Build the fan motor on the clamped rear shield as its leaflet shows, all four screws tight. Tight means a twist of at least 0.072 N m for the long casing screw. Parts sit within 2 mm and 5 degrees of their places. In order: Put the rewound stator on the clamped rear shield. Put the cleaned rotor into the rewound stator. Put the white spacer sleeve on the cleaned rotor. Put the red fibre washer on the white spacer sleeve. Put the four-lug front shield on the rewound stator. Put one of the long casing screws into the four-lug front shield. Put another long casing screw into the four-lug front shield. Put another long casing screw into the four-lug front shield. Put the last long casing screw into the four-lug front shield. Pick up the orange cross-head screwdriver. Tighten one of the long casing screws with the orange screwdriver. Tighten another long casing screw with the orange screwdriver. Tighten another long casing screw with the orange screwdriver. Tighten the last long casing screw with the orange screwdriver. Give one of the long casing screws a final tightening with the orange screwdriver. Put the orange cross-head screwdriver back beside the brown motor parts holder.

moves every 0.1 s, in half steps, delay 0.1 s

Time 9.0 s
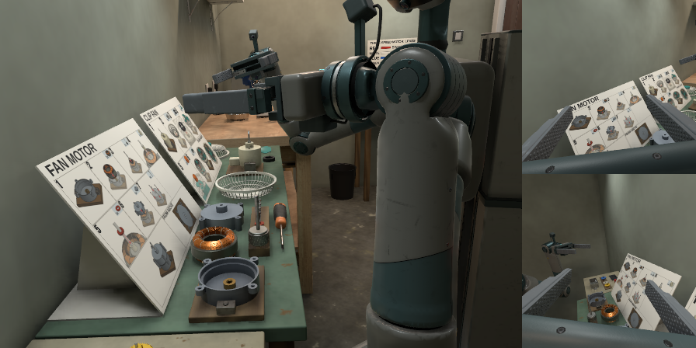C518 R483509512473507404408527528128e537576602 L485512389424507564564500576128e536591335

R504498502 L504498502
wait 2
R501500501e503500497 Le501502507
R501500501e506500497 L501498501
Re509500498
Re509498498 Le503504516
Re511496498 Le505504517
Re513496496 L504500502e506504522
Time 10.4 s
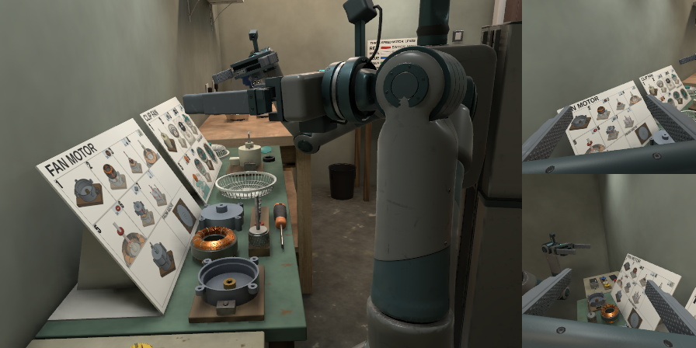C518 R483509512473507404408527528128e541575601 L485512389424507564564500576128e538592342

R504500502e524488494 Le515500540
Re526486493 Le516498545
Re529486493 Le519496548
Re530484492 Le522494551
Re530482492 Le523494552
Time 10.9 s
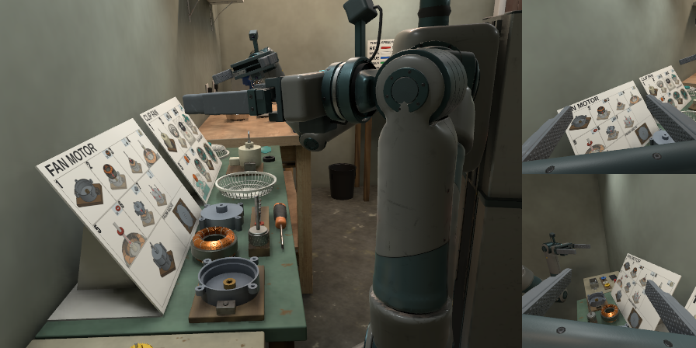C518 R483509512473507404408527528128e546572600 L485512389424507564564500576128e541592351

Re530482492 Le524492554
Re529480490 Le524490554
Re530480489 Le524486554
Re530478489 Le526484555
Re530476489 Le527482557
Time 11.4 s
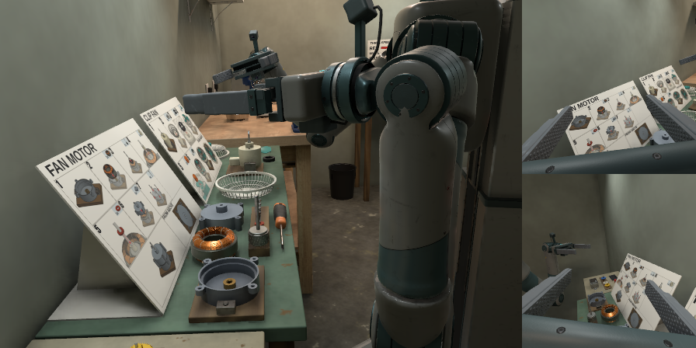C518 R483509512473507404408527528128e553569598 L485512389424507564564500576128e547590361

Re532474490 Le527480557
Re530474489 Le527478557
Re530474489 Le526476555
Re529474487 Le526474555
Re529472487 Le526472552
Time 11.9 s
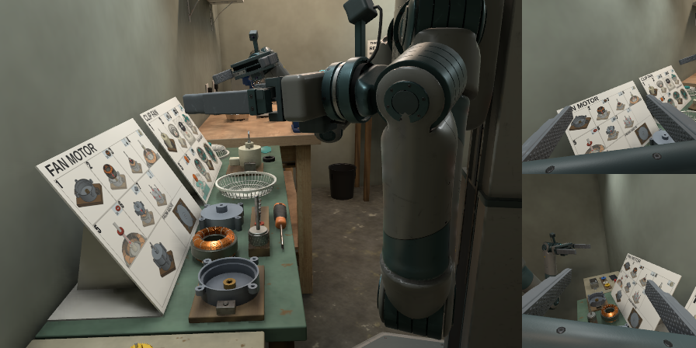C518 R483509512473507404408527528128e559564595 L485512389424507564565500576128e552586373

Re529470487 Le526470552
Re529470487 Le526468552
Re527468489 Le524466551
Re527468489 Le523464549
Re526468487 Le522462548
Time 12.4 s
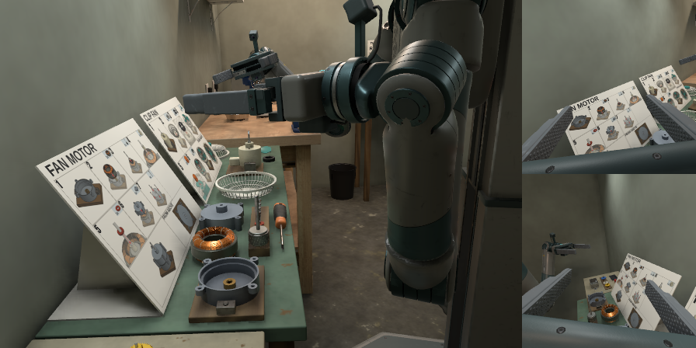C518 R483509512473507404408527528128e565558593 L485512389424507564564500576128e558580383

Re526466487 Le522460548
Re525466486 L503498500e523458546
Re525464486 Le522456545
Re525464486 Le522456545
Re520466487 Le518458538
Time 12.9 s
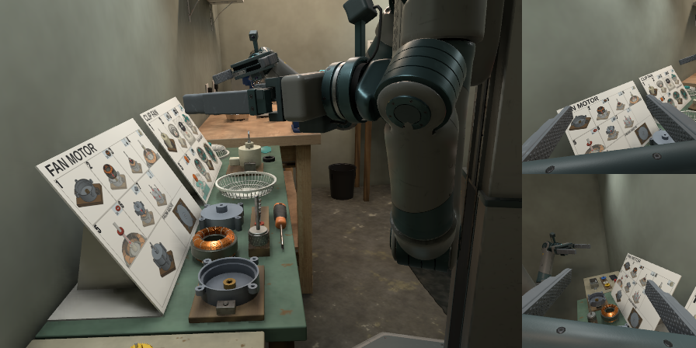C518 R483509512473507404408527528128e571551590 L485512389424507564564500576128e563572393

Re517470490 Le515464532
R501498499e513474491 Le513468526
R501496499e512478492 Le509472522
Re509480492 Le509476519
Re509482495 L503496500e506478516
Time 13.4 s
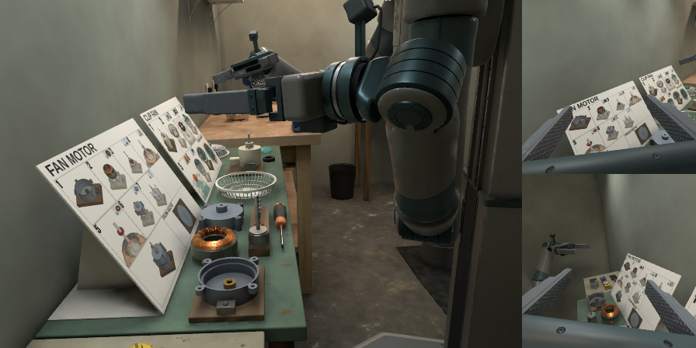C518 R483509512473507404408527528128e575545588 L485512389424507564564500576128e567565400

Le505482512
hold
R503496500e503490497 Le501490507
hold
hold
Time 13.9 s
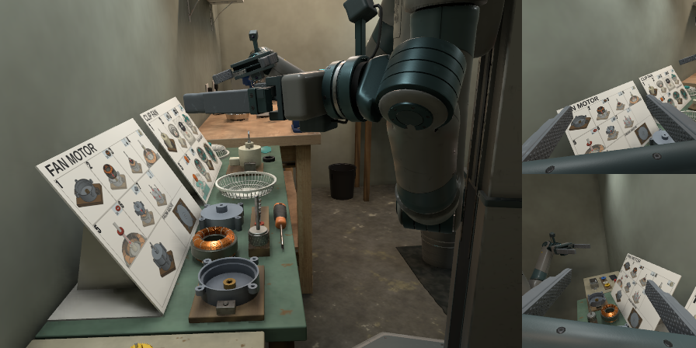C518 R483509512473507404408527528128e576543587 L485512389424507564564500576128e568561402

R503498500
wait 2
B500501502
B497508511
B493520525
B487534541
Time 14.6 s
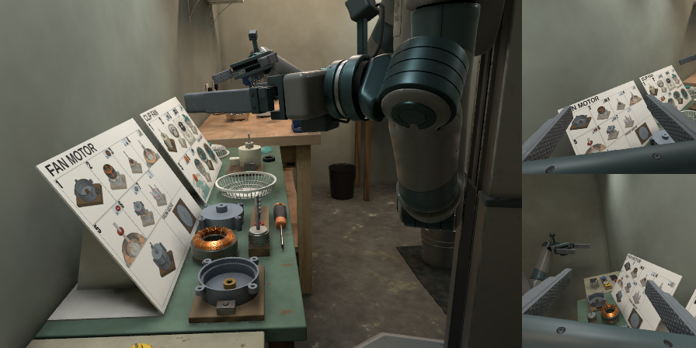C518 R483509511474507404407527527128e575542585 L486512387423507563564500577128e569561401

B483544555
B479552566
B477557572
B476559574
B477556572
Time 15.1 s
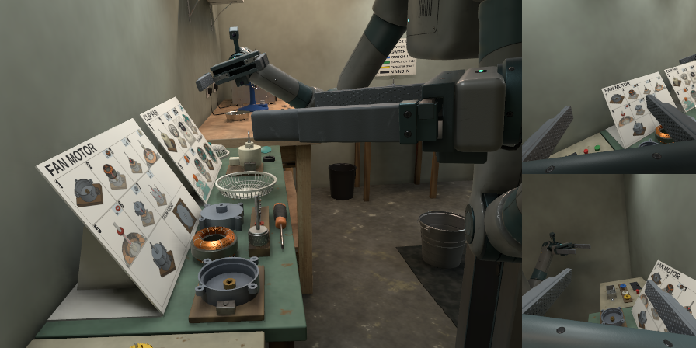C518 R481509460494507400404527508128e557542553 L509512339412507547547500588128e587561371

B479551566
B483543556
B487533543
B492521528
B497509512
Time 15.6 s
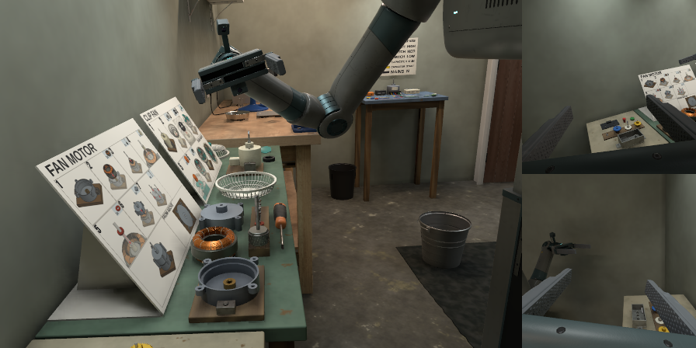C518 R491508406516507402405527487128e544542514 L544512295404507527527500596128e613561343

hold
hold
hold
hold
hold
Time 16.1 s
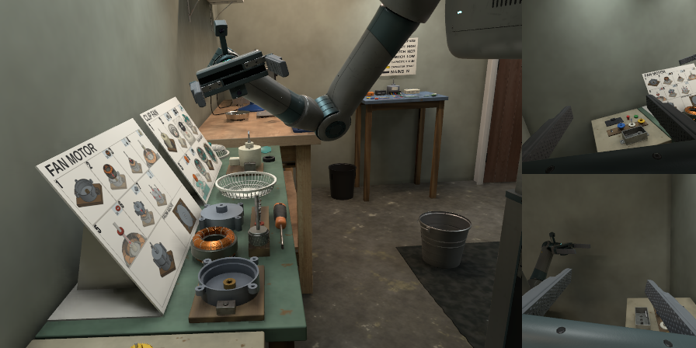C518 R491509404518507402405527485128e543542510 L546512293403507525525500597128e615561341

hold
hold
hold
R497510506504506499484 L492504512499502496500e520500501
R492522510510514496500 L483510520496502490500e543498499
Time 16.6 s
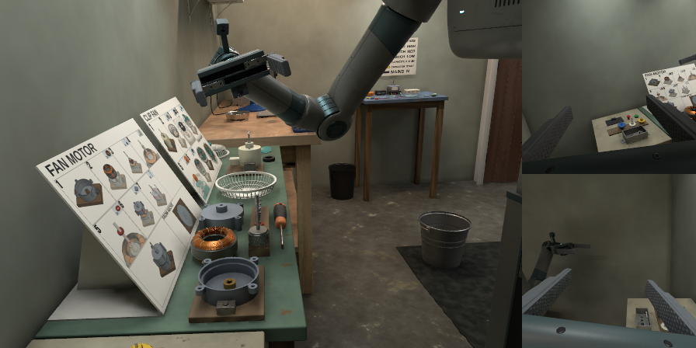C518 R492509403518507402405527485128e543542510 L547512292403507525525500597128e616561341

R482546516520526492500 L466524539492506480500e565496495
R473568524532538490500 L448534558489508473500e553496493
R463594534542548486500 L428546579486510464500e526496484
R455610543548558484500 L415554591484512458500e516494467
R451618550552564483500e538498539 L406558596482512454500e497492449
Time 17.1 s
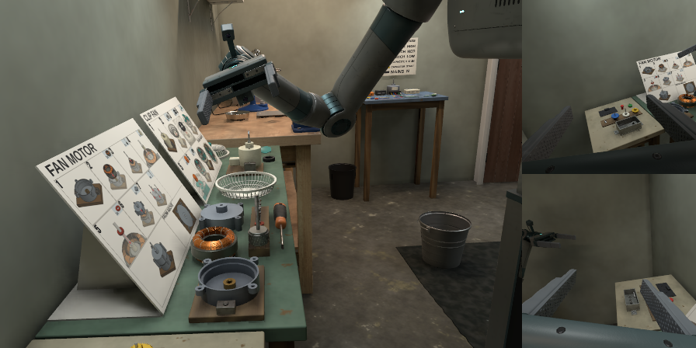C518 R488519406500522402406533507112e548541518 L539517301406522528529501596128e624560340

R451620553553566484500e533508513 L403560596481514452500e487486423
R452618554553566484500e525520486 L405562597481514452500e452486420
R452620557555568483500e517528463 L409562599480514451500e417484424
R455620560555568483500e509532441 L409560602480514451500e400476410
R456620564556568481500 L412556602480514451500e392460393
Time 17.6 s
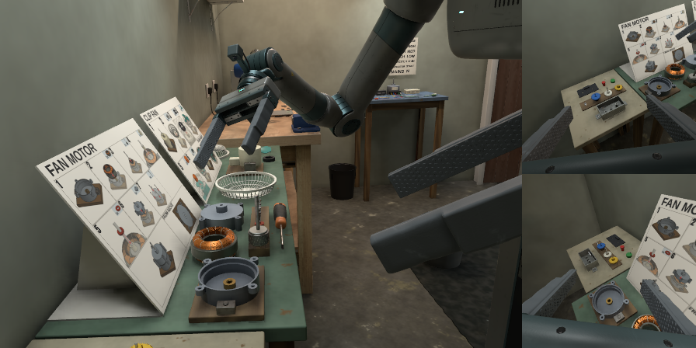C518 R478544416466556425425531558112e555543520 L519530320422554531538503592128e619558327

R459618565555568483500 L419552592482512454500e392448384
R464612562552564483500 L433546577485512460500e392444396
R473600551546556485500e455498457 L449534557489508470500e411448416
R481584542537544488500e413456511 L466524539491506478500e431456436
R487562533527532491500e406438539 L482512525e460470458
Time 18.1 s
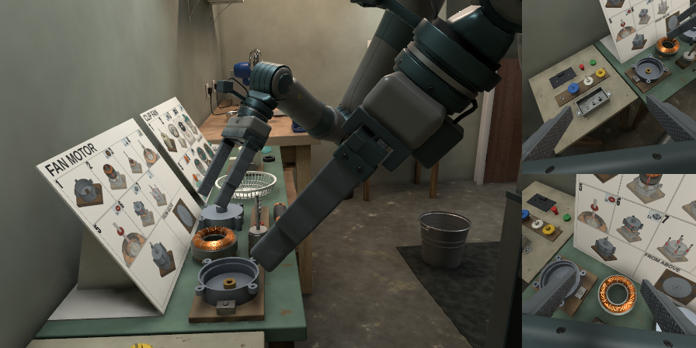C518 R469568428450581470463511592112e554549506 L503540338445579528547501588128e598549308

R492544526517520495500e426446537 L491504514
R498526515e461468519
hold
hold
R501500501
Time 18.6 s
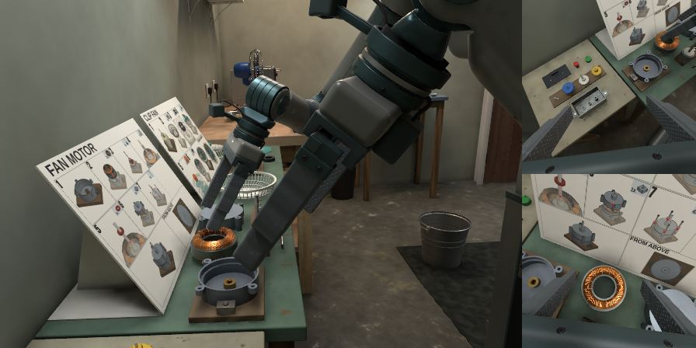C518 R467577433450586488477500597112e541540512 L501542342450582527548500588128e593545303

hold
hold
hold
hold
R506496500 L504496502
hold
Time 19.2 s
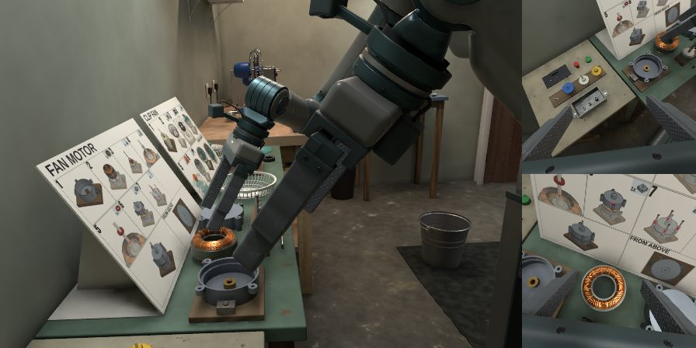C518 R467577433451586488477500597112e541540513 L501542342449582527548500588128e593545303

hold
hold
L503498500
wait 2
R501502499
R500508497e492496500
R500520494e484490503
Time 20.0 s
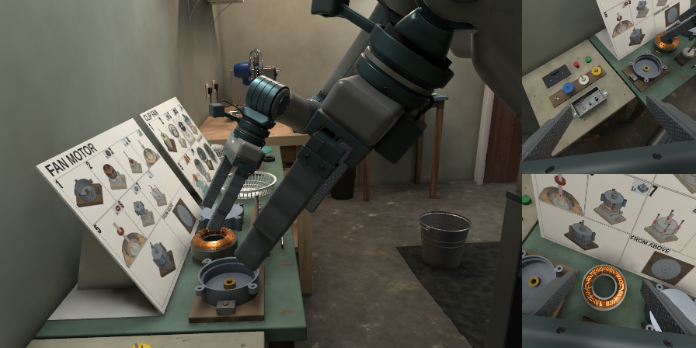C518 R468577432451586488477500597112e541540513 L501542341449582527548500588128e593545303

R500528494e480484508
R500540494e478480512
R500544494500500500500e475476512
R500548497e477476513
R503542500e477478513
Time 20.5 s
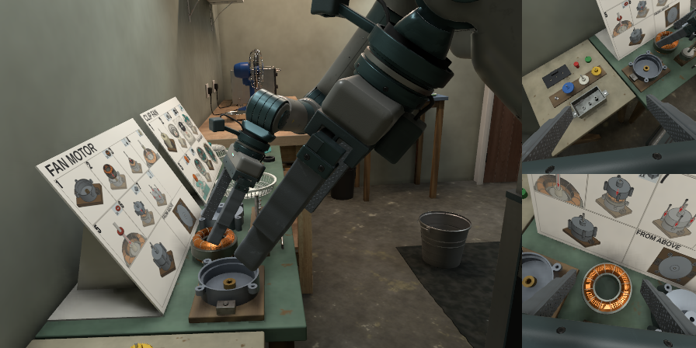C518 R467584431451586489477500597112e538537514 L501542341449582527548500588128e593545303

R501532501e481482509
R503522500e484486506
R501512501
hold
hold
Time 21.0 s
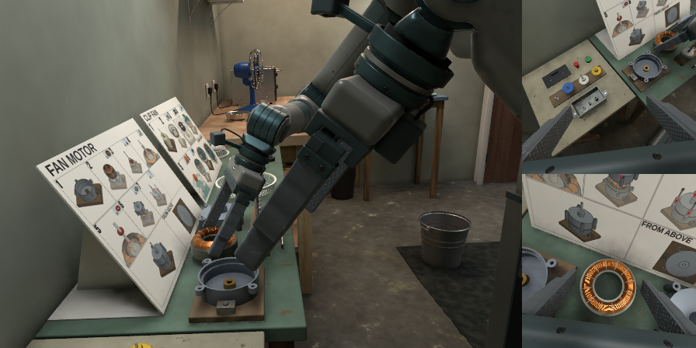C518 R467590431451586489477500597112e534534517 L501542341449582527548500588128e593545303

hold
R501500501500500500473
hold
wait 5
R501492501
R500482500
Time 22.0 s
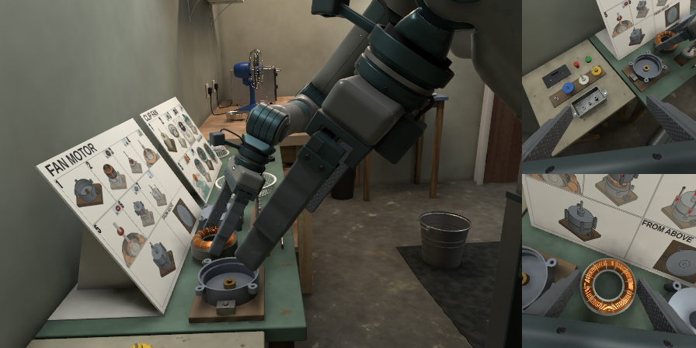C518 R467590431451587489477500597098e534533517 L501542341449582527548500588128e593545303

R501464499
R502444493
R507430478
R516424458
R526436430
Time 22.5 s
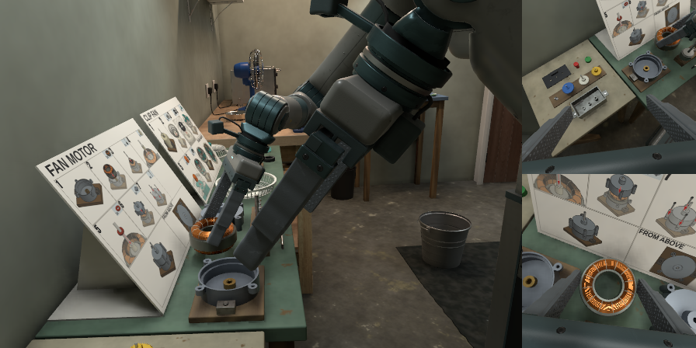C518 R468583430451587489478500597098e532532516 L501542342449582527548500588128e593545303

R533450405
R538468384e462508402
R542480373e450494397
R540490380e445482404
R536500394e452480414
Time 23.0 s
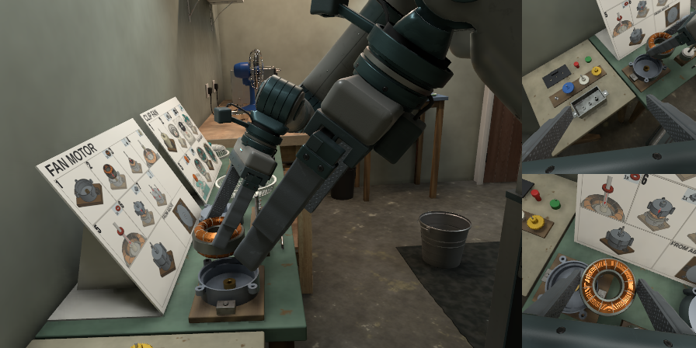C518 R474576409451587489478500598098e526534500 L501542341449582527548500588128e593545303

R529506422499500501500e465484435
R522508447e475488455
R514508471e486492475
R508506488e491494490
Re496496498
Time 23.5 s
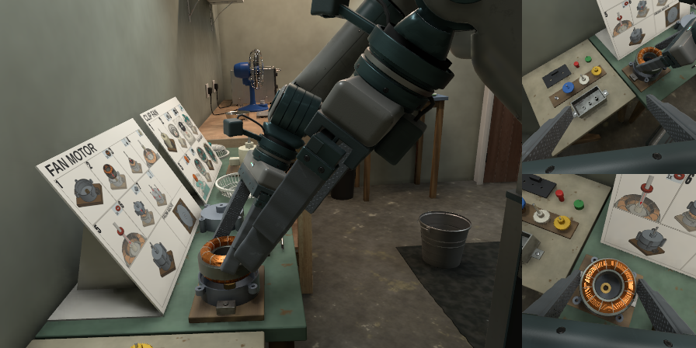C518 R478579395451586489478500598098e519531487 L501542341449582527548500588128e593545303

hold
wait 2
R504494502
R504498502
R504502502e497496500
R504506502e496494501
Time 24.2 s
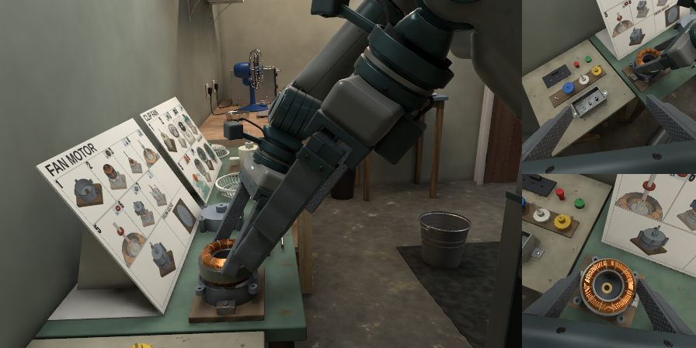C518 R478580395451586489478500597098e518531487 L501542341449582527548500588128e593545303

R503510503e494494503
R503512503e494494503
R503514503e494494503
R504512502e493494501
R504508502e494494500
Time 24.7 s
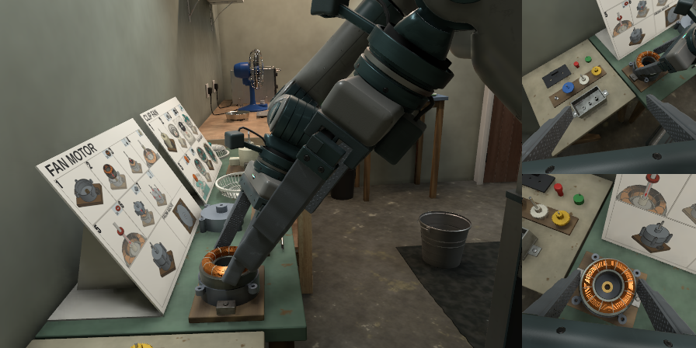C518 R478584395451586488478500597098e518530487 L501542341449582527548500588128e593545303

R504502502
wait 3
R503500503500500500516
R501496501
R501488501e489488499
R503476503e479478500
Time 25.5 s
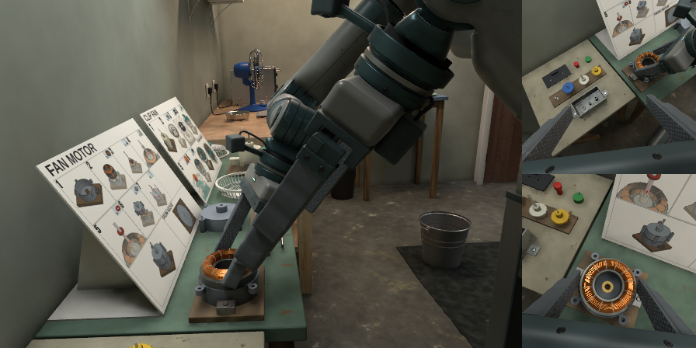C518 R478585395450586489478500598098e517529487 L501542341449582527548500588128e593545303

R503454503e464462503
R503434506e462458505
R509428522501498499500
R514426536501496499500
R521430562500492497500
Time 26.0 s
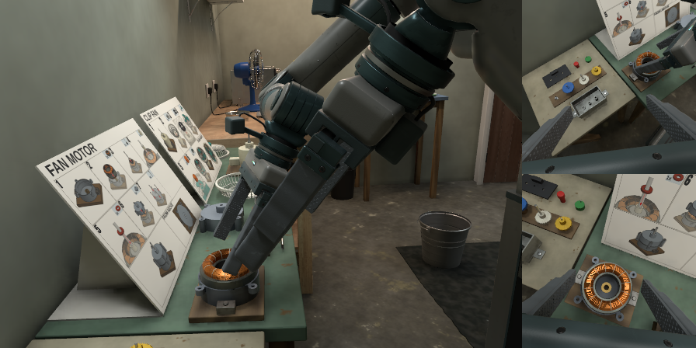C518 R478576396450586488478500597114e512523488 L501542341449582527548500588128e593545303

R527440583500490497500
R536450602500488497500
R541458614502486496460
R541462617503486497460
R540468612502486496460e525452623
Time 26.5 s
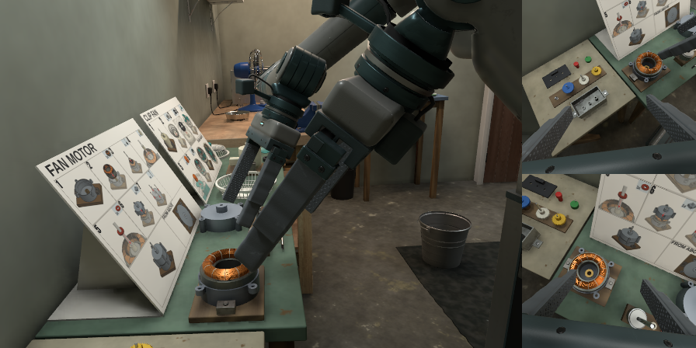C518 R484564412453587485471501596097e512517506 L501542341449582528548500588128e593545303

R535478598502488496461e526454609
R529488579502490496500
R520498555
R513504532501496499500
hold
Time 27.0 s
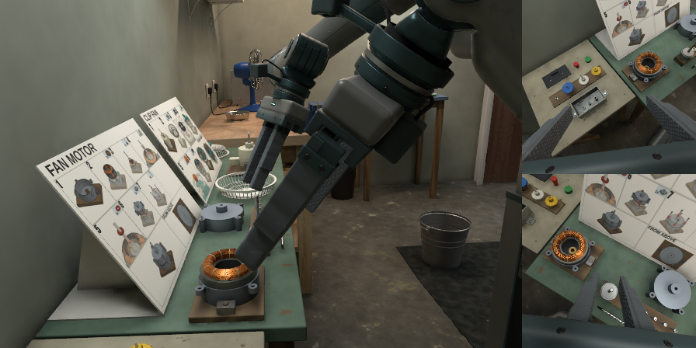C518 R491560430456588482463500593035e517509527 L501542342449582527548500588128e593545303

R504502504
hold
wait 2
R501504501
R500512500
R500526500
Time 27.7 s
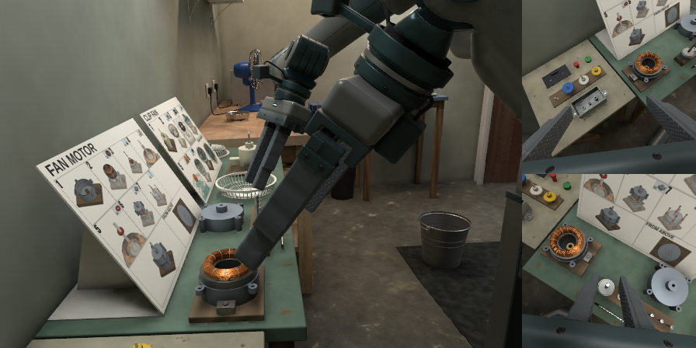C518 R491561432456588482462500593035e518509529 L501542342449582527548500588128e593545303

R500538500
R503552500
R503560500
R503560500
R503556500e514518498
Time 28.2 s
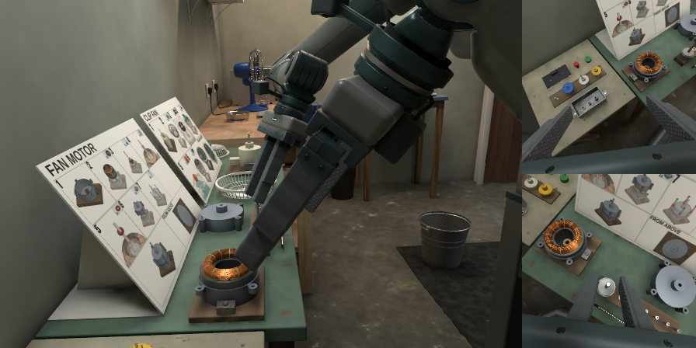C518 R491569432457588482462500593035e521512529 L501542342449582527548500588128e593545303

R501542499
R503530500
hold
R501506501
hold
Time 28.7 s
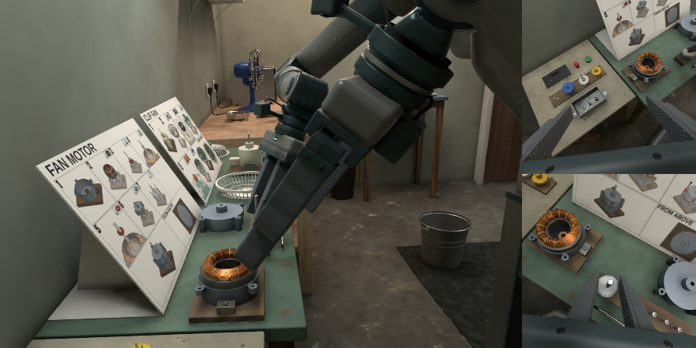C518 R491578432456588482462500593035e524515529 L501542342449582527548500588128e593545303

hold
hold
R503498500500500500466
hold
hold
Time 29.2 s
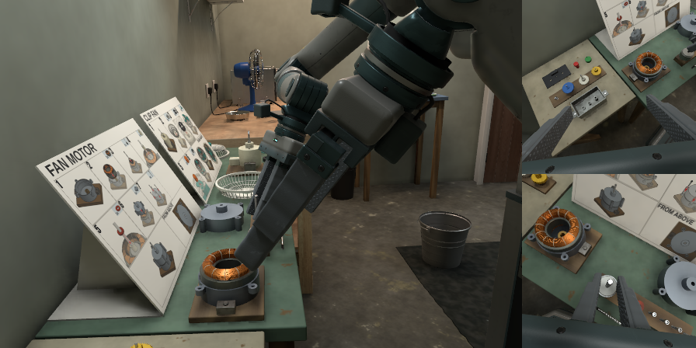C518 R491578432456588482462500593012e524515529 L501542342449582527548500588128e593545303

hold
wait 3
R501490499
R501482501
R500464500
R500448500
